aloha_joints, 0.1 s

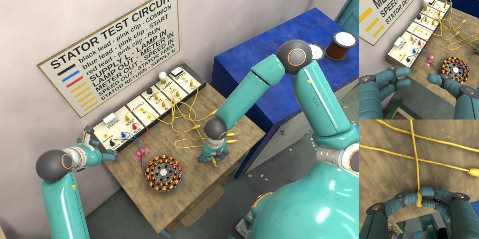R joints 147 49 -120 119 -62 51 13, 392 -57 6, -9 4 -100, -42 -91 0, 3, tips 0 -11 129, 12 8 130, -12 11 130. L joints 115 71 -60 73 -69 84 -125, 637 214 216, 23 -46 -86, -92 -39 -4, 29, tips 0 24 130, 12 -23 131, -12 -22 131. Torso joints 386. Base. Camera 253 241 942, 34 -32 -88, -73 -68 -3
[2.002, 1.233, -1.046, 1.268, -1.196, 1.472, -2.182, 0.23, 0.000, 0.024, 0.130, 0.012, -0.023, 0.131, -0.012, -0.022, 0.131, 2.563, 0.851, -2.097, 2.068, -1.077, 0.885, 0.220, 0.03, 0.000, -0.011, 0.129, 0.012, 0.008, 0.130, -0.012, 0.011, 0.130, 0.386, 0.000, 0.000, 0.000]

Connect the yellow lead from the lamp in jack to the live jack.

[2.002, 1.233, -1.046, 1.268, -1.196, 1.472, -2.182, 0.23, 0.000, 0.023, 0.130, 0.012, -0.023, 0.131, -0.012, -0.022, 0.131, 2.587, 0.872, -2.073, 2.068, -1.045, 0.923, 0.206, 0.00, 0.000, 0.007, 0.116, 0.012, -0.006, 0.121, -0.012, -0.006, 0.121, 0.386, 0.000, 0.000, 0.000]
